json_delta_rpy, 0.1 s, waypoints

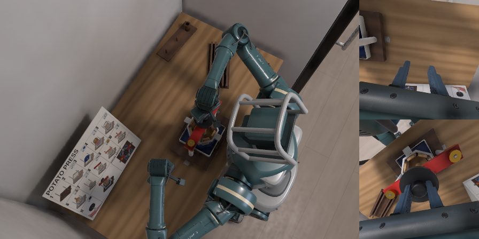R 286 -17 276, 0 0 -100, 35 94 0, 30. L 311 272 212, -1 1 -100, 16 99 0, 39. Base. Camera 97 436 1607, 19 -28 -94, -87 -50 -3

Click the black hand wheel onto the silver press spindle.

{"right": {"position": {"x": -0.8, "y": -0.5, "z": -6.0}, "rotation": {"roll": 0.1, "pitch": -0.2, "yaw": 0.0}, "grip": 0.00}, "left": {"position": {"x": -0.1, "y": -0.1, "z": -0.1}}, "base": {"forward": 0.3, "left": -0.1, "turn_left": 0.0}}
